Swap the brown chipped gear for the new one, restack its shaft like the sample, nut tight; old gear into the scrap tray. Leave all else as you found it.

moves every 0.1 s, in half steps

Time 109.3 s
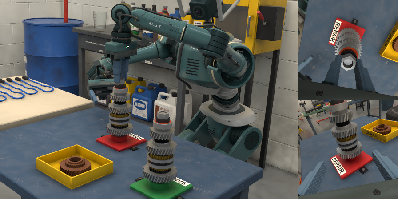C516 R469613611534526409406500465092e459604736 L478587583500600500434500425026e551552577

L500500500501616502500
L500500500501616502500e498508497
L500500500501616502500
L500500500501616502500
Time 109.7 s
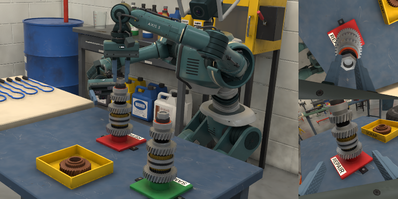C516 R469613611534526409406500465092e459604736 L478587583500600500400500498026e550553576

L500500500501618502500e500510497
L500500500502616503500
L500500500502606503500
L500500500502590503511e500506497
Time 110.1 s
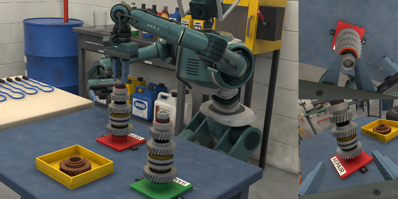C516 R469613611534526409406500465092e459604736 L478587583501600500429501571026e549556576

L500500500501556502500
L500500500501522502500
hold
hold
